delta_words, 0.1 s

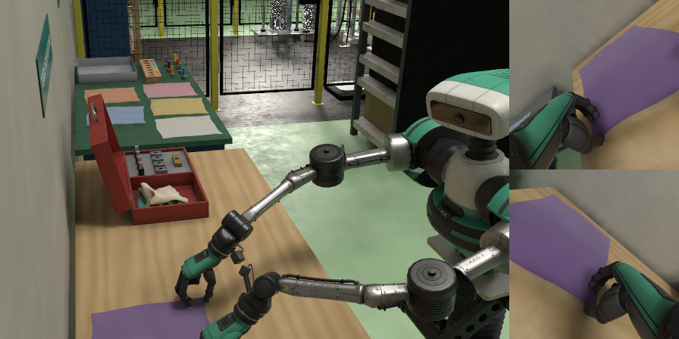R -124 936 1270, 0 100 0, -98 0 -22, 28, tips 15 26 124, 24 68 125, 6 68 125, -10 40 66, -21 39 59. L -58 936 1040, 0 100 1, 95 0 32, 28, tips 15 -25 125, 24 -68 126, 6 -68 125, -10 -40 66, -21 -39 60. Base. Camera 951, 1 41 91, 100 -2 0

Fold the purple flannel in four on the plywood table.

R down 2 tipaway 0 open 1t500500500m500500500r500500500l500500500 L down 3 tipaway 0 open 1t500500500i500500500m501500500r500501500l500500500
